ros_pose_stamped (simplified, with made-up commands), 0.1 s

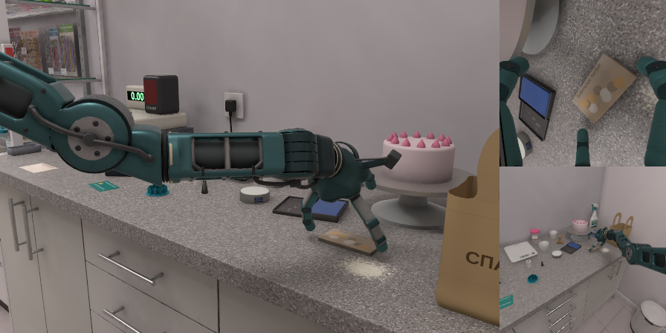R 783 127 51, 45 37 -81, -62 -52 -58, 143, tips 0 -80 152, 69 40 152, -69 40 152. Camera 467 -578 332, 17 95 -24, 98 -18 0
pose: {position: {x: 0.7829, y: 0.1267, z: 0.0514}, orientation: {x: -0.861, y: 0.405, z: -0.132, w: 0.277}}
gripper: {position: 0.1434}
thumb: {thumb_x: 0.0000, thumb_y: -0.0799, thumb_z: 0.1523}
index: {index_x: 0.0694, index_y: 0.0401, index_z: 0.1520}
middle: {middle_x: -0.0692, middle_y: 0.0399, middle_z: 0.1522}

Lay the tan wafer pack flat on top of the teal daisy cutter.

pose: {position: {x: 0.7853, y: 0.1284, z: 0.0413}, orientation: {x: -0.861, y: 0.405, z: -0.132, w: 0.277}}
gripper: {position: 0.1364}
thumb: {thumb_x: 0.0000, thumb_y: -0.0769, thumb_z: 0.1533}
index: {index_x: 0.0644, index_y: 0.0371, index_z: 0.1540}
middle: {middle_x: -0.0642, middle_y: 0.0369, middle_z: 0.1542}
